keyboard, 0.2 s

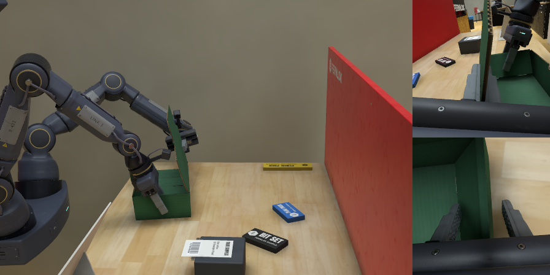R -151 606 1331, 40 91 11, 7 9 -99, 55. L -100 508 1563, 6 -1 -100, -97 24 -6, 2. Base. Camera 649, -1 29 96, 100 4 0

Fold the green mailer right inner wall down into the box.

R> f5 s4 k4 e1 l1 x40 L> x2
